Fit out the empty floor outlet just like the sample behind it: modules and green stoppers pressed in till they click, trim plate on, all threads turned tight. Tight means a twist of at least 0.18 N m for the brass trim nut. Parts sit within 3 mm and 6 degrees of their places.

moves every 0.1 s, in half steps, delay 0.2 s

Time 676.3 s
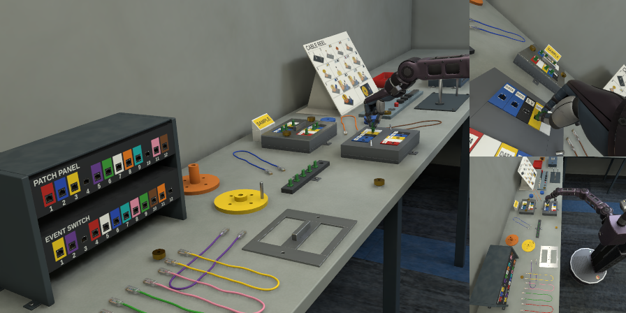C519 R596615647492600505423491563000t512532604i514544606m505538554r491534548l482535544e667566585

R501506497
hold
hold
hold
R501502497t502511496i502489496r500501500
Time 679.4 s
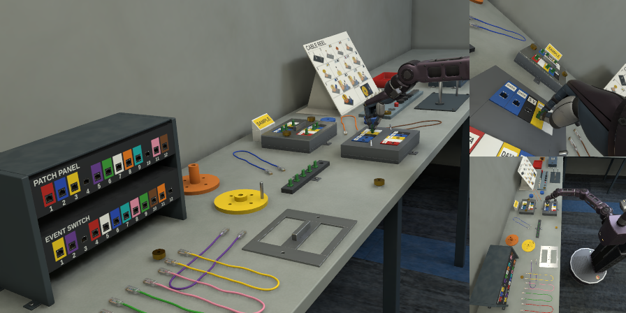C519 R596617647492600505423491563000t511534604i514544606m505538553r491536547l481535543e667566585

R501514497
R503520496
R503522496
R503528496
hold
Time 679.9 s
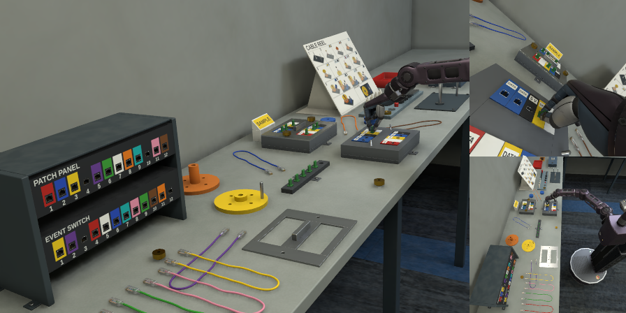C519 R596618647492599505423490563000t511535604i514544606m505538553r491536547l481535543e666567585

R502524499
R502512499
R502498499
R500492500
R501488497
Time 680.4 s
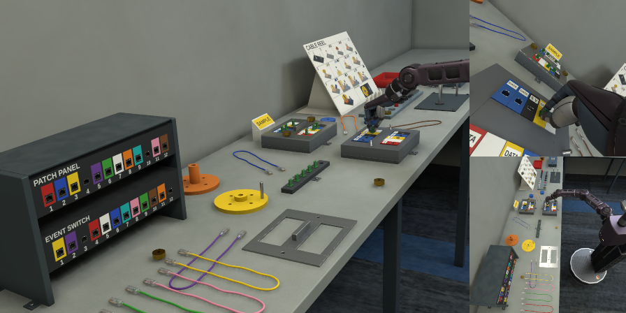C519 R596618646491599506423489563000t511535603i514545606m505538553r491536547l481535543e666567585

R500488496
hold
hold
hold
hold
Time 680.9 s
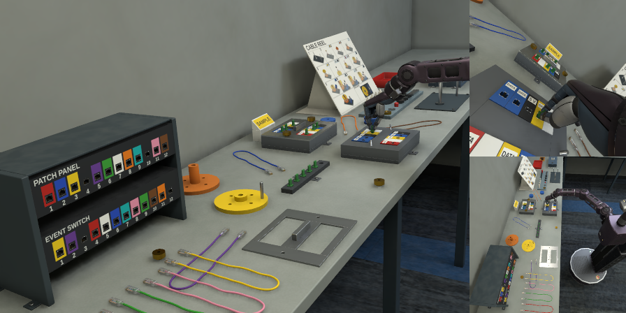C519 R596617647492600505423491563000t511535604i514544606m505538553r491536547l481535543e666567585

R503500496
R503504496
R503514496
R501524497
R501526497
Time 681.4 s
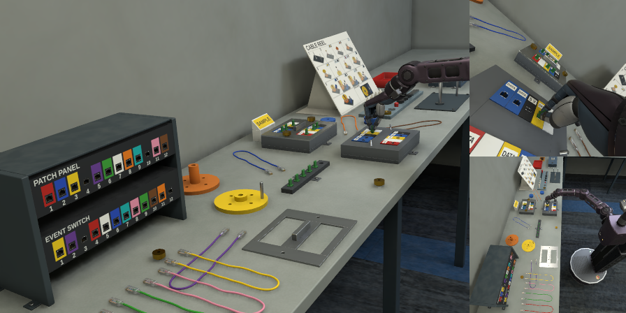C519 R596617646492600505423491563000t511535604i514545606m505538553r491536547l481535543e667567585

R501532497
R502532499
R502528499
R502514499
R502498499
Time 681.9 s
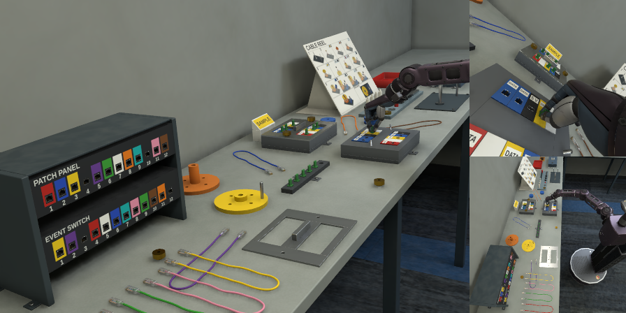C519 R596619646490599506423489563000t511536603i514545606m505538553r491536547l481535543e666568585

R500490500
R501486497
hold
hold
hold
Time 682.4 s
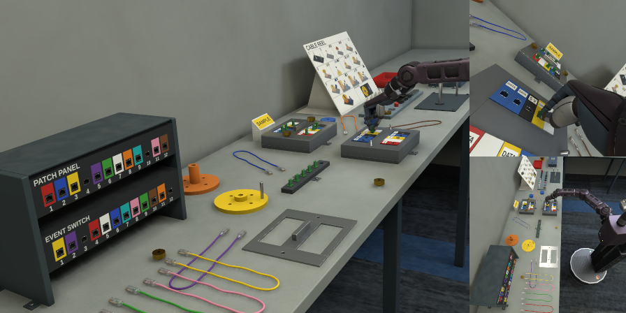C519 R596617647492600505423491563000t511535604i514545606m505538553r491536547l481535543e666567585

R501496497
hold
hold
R501500497t502514494i502484493
Rt500501500i500499500
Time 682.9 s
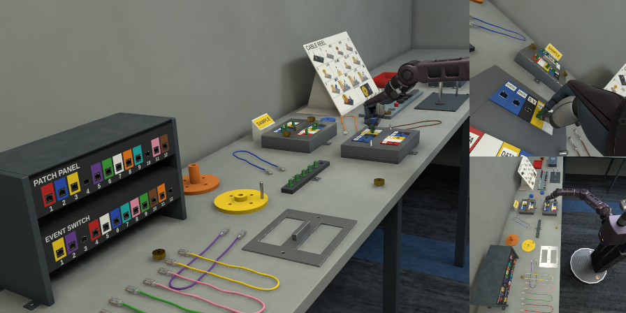C519 R596617647492600505423491563000t511535604i514545606m505538553r491536547l481535543e667567585

Rt500498500i499502500
R500494496t499496500i497504500
R500480496498500496500t500489500i498511499m500499502r500500501l500500501
R501464497497500495500t500487500i497517499m500499506r500497503l501498502
R499460498494500489500t501491500i499511498m500498506r500498505l501499504
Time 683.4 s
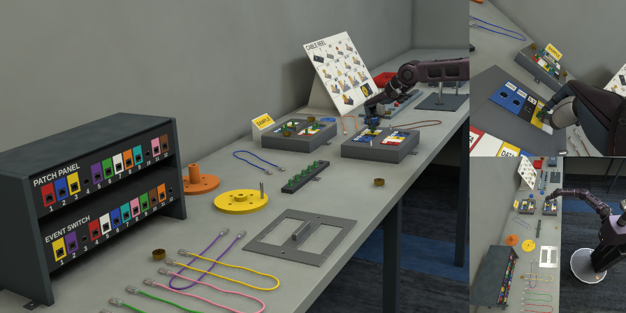C519 R596616647492600505423491563000t511531604i514546606m505538553r491536547l481535543e666567585

R497464499492500489500t501496500i499504499m500500505r500499503l500499503
R496478497493500490500t501500500i500498500m500500504r500500502l500500502
Rm500501503r500500502l500500501
Rm500500502l500500501
Rm500500501r500500502l500500501
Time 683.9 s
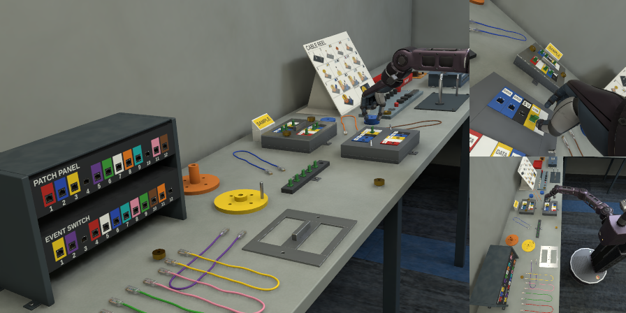C519 R596609647500600500423500563014t512521604i512558605m505536560r492534551l482533547e662564585

Rm500500501r500500502l500500501
R501498497500496500500l501500501
R501498497501486502500r500500502l501500501
R502504499501480502500l501500501
R501512497501482502500l500500501e493500499
R501516497l500500501
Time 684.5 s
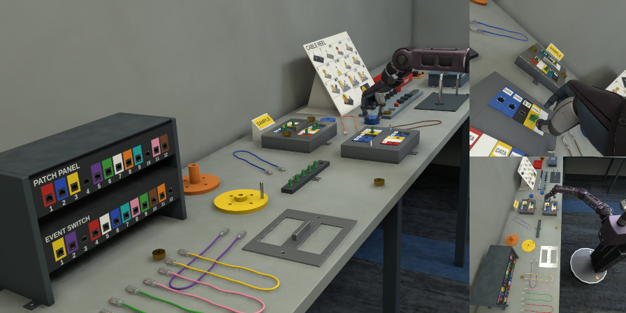C519 R596609647500600500421500561013t513521604i513557605m505536562r492534555l482533548e661564585

hold
hold
hold
R501512497502498499500t500504500i500494500
R501524497501496497500
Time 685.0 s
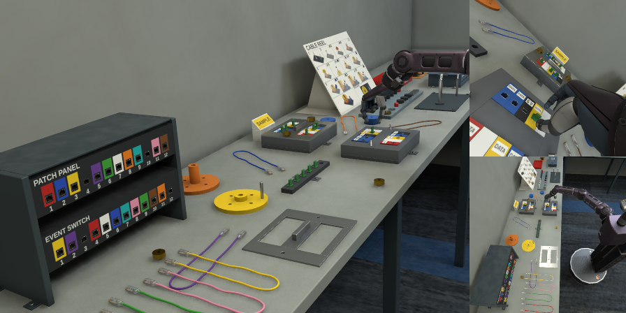C519 R596612647499600500416499554013t513521604i513557605m505536562r492534556l482533550e661565585

R500530496t500504500i500494500
R500526496t500504500i501494500
R500516496i501494500
Rt500504500i501494500
Rt500504500i501494499
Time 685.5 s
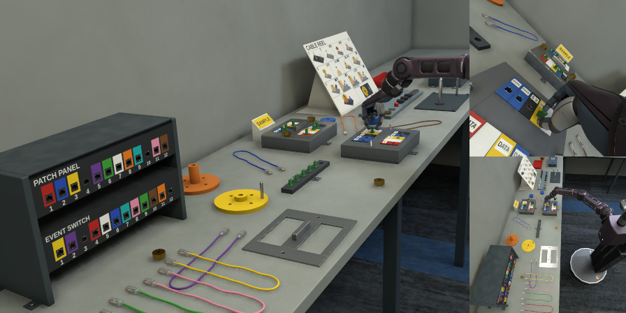C519 R596617647500600500415500553004t513526604i513550606m505537562r492534556l482533550e659567585

Rt500504500i500499499
Rt500504500
Rt500504500
Rt500504500
Rt500504500
